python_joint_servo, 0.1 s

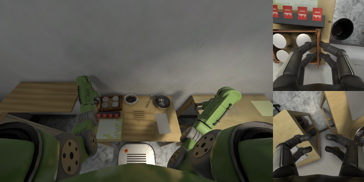R joints 46 -10 56 68 117 151 7, 368 -493 189, 0 0 -100, 43 90 0, 34, tips 18 -25 131, 18 25 131, -18 25 130, -18 -25 130. L joints 22 18 24 55 129 137 19, 509 365 103, -15 -8 -98, -6 100 -7, 0, tips 18 7 146, 18 -8 146, -18 -8 146, -18 8 146. Torso joints 769. Base. Head 0 55. Camera 106 0 855, 57 0 -82, 0 -100 0
right.servo_j([0.806, -0.174, 0.982, 1.185, 2.048, 2.642, 0.114])
right.gripper.move(0.034)
right.move_thumb(0.018, -0.025, 0.131)
right.move_index(0.018, 0.025, 0.131)
right.move_middle(-0.018, 0.025, 0.130)
right.move_ring(-0.018, -0.025, 0.130)
left.servo_j([0.385, 0.322, 0.426, 0.956, 2.256, 2.395, 0.338])
left.gripper.move(0.000)
left.move_thumb(0.018, 0.007, 0.146)
left.move_index(0.018, -0.008, 0.146)
left.move_middle(-0.018, -0.008, 0.146)
left.move_ring(-0.018, 0.008, 0.146)
torso.move(0.769)
base.move(0.000, 0.000, 0.000)
head.move(-0.002, 0.959)

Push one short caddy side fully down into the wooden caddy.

right.move_ring(-0.018, -0.026, 0.131)
left.servo_j([0.395, 0.185, 0.453, 1.150, 2.330, 2.302, 0.410])
left.move_thumb(0.019, -0.013, 0.134)
left.move_index(0.018, 0.022, 0.128)
left.move_middle(-0.018, 0.021, 0.127)
left.move_ring(-0.018, -0.022, 0.128)
